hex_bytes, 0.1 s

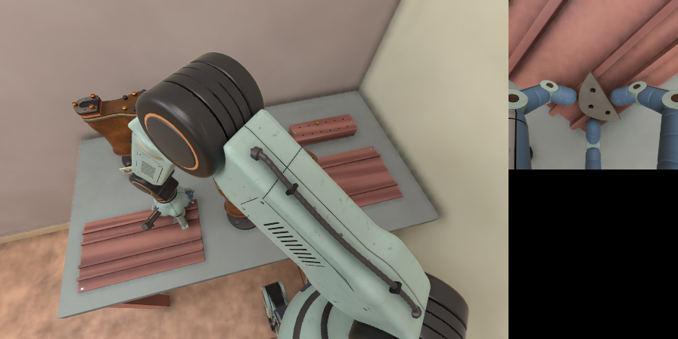R -231 736 269, 0 100 0, -49 0 87, 43, tips 0 -29 133, 26 15 132, -25 14 133. Base. Head -14 60. Camera 747, 0 86 50, 100 0 0

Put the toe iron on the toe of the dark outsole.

800800800800800800C0280081C8007EE7F78008137F57FA800800800800800
